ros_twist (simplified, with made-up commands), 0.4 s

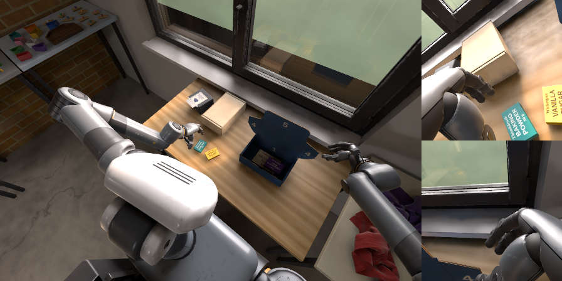R 630 -191 956, 0 67 -74, 98 -16 -14, 40, tips 17 18 123, 26 75 124, 6 75 124, -15 75 121. L 397 354 827, -1 -1 -100, -99 -15 1, 90, tips 17 6 124, 28 -99 125, 6 -100 125, -17 -100 121. Base. Camera 86 -89 1672, 36 38 -85, 63 -77 -7

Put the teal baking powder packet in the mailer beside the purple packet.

right_twist: {linear: {x: 0.000, y: 0.000, z: 0.000}, angular: {x: 0.00, y: 0.00, z: 0.00}}
right_gripper: {position: 0.040}
right_thumb: {thumb_x: 0.000, thumb_y: 0.000, thumb_z: 0.000}
right_index: {index_x: 0.000, index_y: 0.000, index_z: 0.000}
right_middle: {middle_x: 0.000, middle_y: 0.000, middle_z: 0.000}
right_ring: {ring_x: 0.000, ring_y: 0.000, ring_z: 0.000}
left_twist: {linear: {x: 0.035, y: -0.019, z: -0.161}, angular: {x: 0.00, y: 0.00, z: -0.07}}
left_gripper: {position: 0.089}
left_thumb: {thumb_x: 0.000, thumb_y: 0.000, thumb_z: 0.000}
left_index: {index_x: 0.000, index_y: 0.000, index_z: 0.000}
left_middle: {middle_x: 0.000, middle_y: 0.000, middle_z: 0.000}
left_ring: {ring_x: 0.000, ring_y: 0.000, ring_z: 0.000}
cmd_vel: {linear: {x: 0.000, y: 0.000}, angular: {z: 0.000}}
